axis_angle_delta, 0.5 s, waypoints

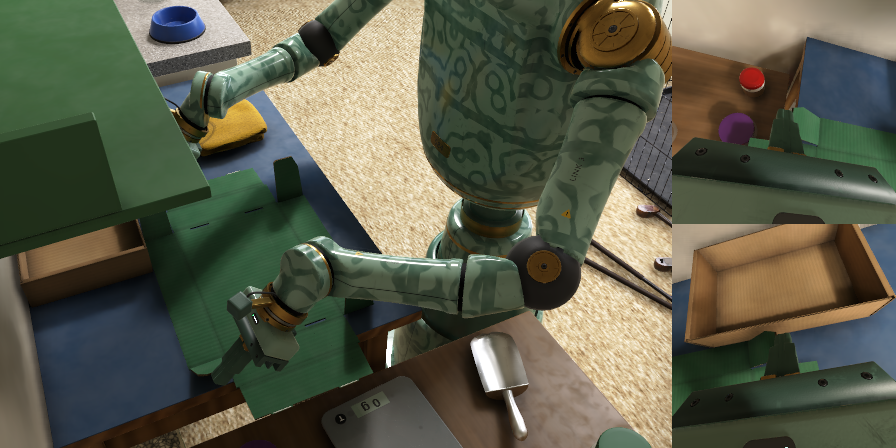R 628 -241 74, 69 -2 -73, -2 -100 1, 0. L 636 228 71, 70 0 -71, -1 -100 0, 0. Base. Camera 726 806 879, -31 -66 -68, -90 43 -1

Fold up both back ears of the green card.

right position: 0.2 7.8 2.3; rotation: 0.80 0.37 0.46 0.4; gripper: 0.0
left position: 0.0 -7.7 2.9; rotation: -0.86 0.29 -0.42 0.4
base: 0.0 0.0 0.0
